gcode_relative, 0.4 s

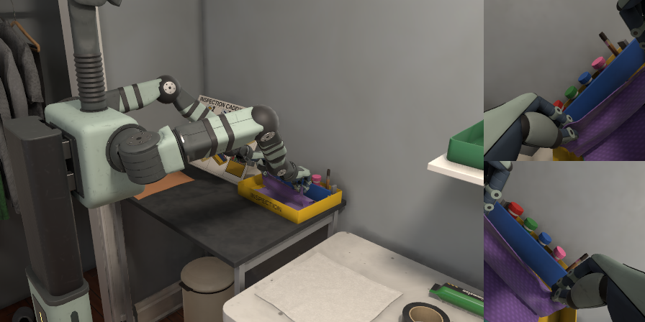R 682 -153 83, 30 11 -95, 95 0 30, 0, tips 11 33 105, 17 41 105, 4 42 106, -10 38 103. L 684 11 82, 32 -12 -94, -95 0 -32, 0, tips 12 -33 105, 19 -43 106, 4 -42 106, -10 -38 103. Base. Camera -387 -1089 757, 60 70 -38, 76 -65 0

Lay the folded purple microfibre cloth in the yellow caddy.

T1 G91 G1 X-9.5 Y-0.4 Z-14.7 A0.1 B1.3 C0.0 S0.0
T2 G91 G1 X-9.0 Y0.5 Z-13.4 A-0.1 B1.3 C0.0 S0.0
